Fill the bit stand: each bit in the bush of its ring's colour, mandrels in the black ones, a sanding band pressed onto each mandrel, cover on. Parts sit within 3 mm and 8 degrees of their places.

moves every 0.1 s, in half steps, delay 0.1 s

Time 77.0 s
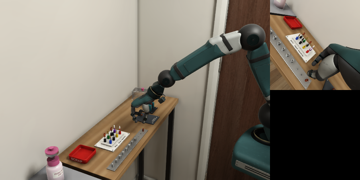C523 R503644513499600500403499522008t515530625i516563626m507543574e604546493

R526536515
R512540508
R504534505
R501526503
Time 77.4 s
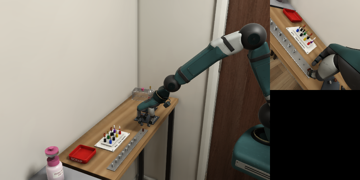C523 R508651515500600500403499525008t515530625i516563626m507543574e606545494

R499516502
hold
R500500500
hold
hold
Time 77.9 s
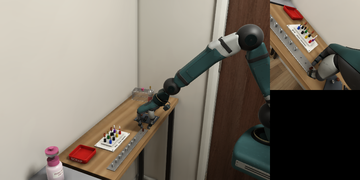C523 R508654516500600500403500525008t515530625i516563626m507543574e604546495

R493504507500502500500
R487508515
R488514514
R493518507t500502500i500498500
R498516503500502500500i500499500
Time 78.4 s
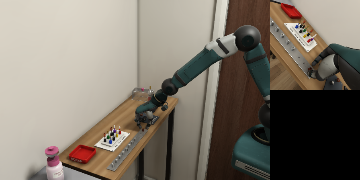C523 R506655518500600500403500526008t515530625i516563626m507543574e601547496

R499512502
R500506500500500500500
hold
hold
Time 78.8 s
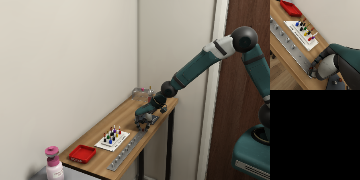C523 R506658518500600500404500526005t515532625i516562626m507543574e599548496

Rt500505500i500495500
Rt500504499i500495499m500500499
Rt500504500i500496500m499500500
Rt500503499i500496499
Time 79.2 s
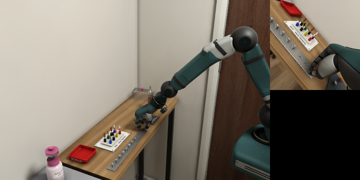C523 R506658518500600500404500526000t515536624i516558625m507543574e599548496

Rt501505499i501495499m500500497
hold
Rm500500497
Rt500504499m500500497
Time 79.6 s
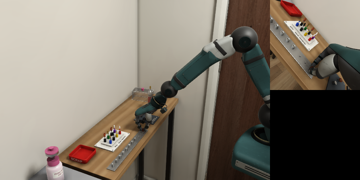C523 R506658518500600500404500526000t515537624i516556625m506543571e599548496

R500496500t500503499i500498499
R500486500t500502499
R502472501i500499500m500500501
R502456501i500498500
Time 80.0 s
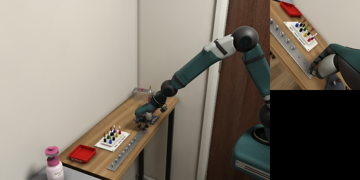C523 R506656518500600500404500526000t515537624i516556625m506544569e600548496

R498444499t501504499i501496499
R483444489500498500500m500500499
R467454478500494500500t500503500
R441474462500490500500t500502500i500498499
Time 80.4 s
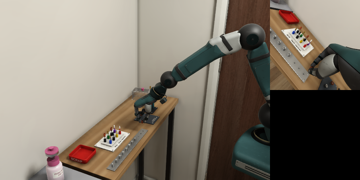C523 R504645517499600500403499525000t515537624i517556625m506544570e605546494

R422492452500486500500
R410500444500486500500i500499499m500500501
R411500442500486500500t500502499i500499500
R421500446500488500500m500500502
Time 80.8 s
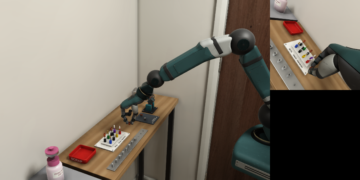C523 R487643507500600500401500516000t515536625i516556625m506544570e596550493

R432502454499490502500t500503499i500498499
R450504466499494502500i500497499
R467506478t500502500
R483504486499498502500t501504499i501496499m500500499
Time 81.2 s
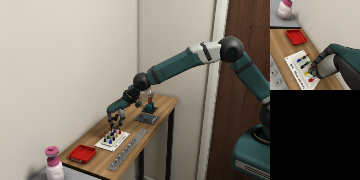C523 R475644498501600500400501510000t515537624i516557625m506544571e585557491

R495502494m500500498
hold
Rt501502499i500497499
R500500500i500498500
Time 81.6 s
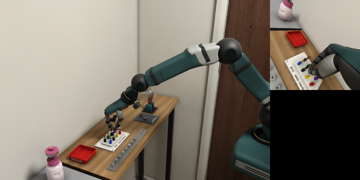C523 R473644497500600500400500509000t515537624i516556625m506544569e584558491

R496502495500498500500
R491504489t500503499i500497499
R492506490t500502500i500497499
R498506496i500498499m500500501
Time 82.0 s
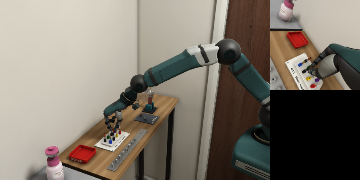C523 R472645496500600500400500508000t516537624i516556626m506544569e583559490

R500508500t500502500
R500510500i500499500
R502512501t500501500m500500501
R503510502i500499500
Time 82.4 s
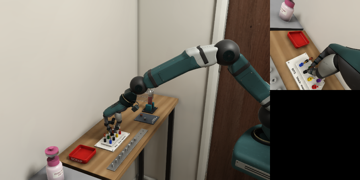C523 R472646496500600500400500508000t515537624i516557626m506544570e582559490

R503510502
R502508501t500499500i500501500m500500499
Rt500497500i500503500
Rt500495500i499504500
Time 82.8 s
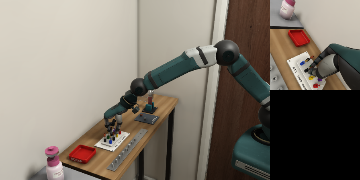C523 R472648496500600500400500509000t515536625i516557626m506544570e582560490

Rm500500501
Rt500498500i500503500m500500502
Rm500500502
R500498500m500500502
R500486500m500500502
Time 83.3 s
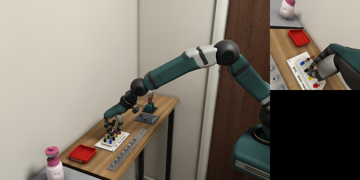C523 R472648496500600500400500509006t515532625i516561626m506544572e582560490

R500474500t500496500i499505500
R499464504t500493500i499507500m500500501
R498462506
R497474508
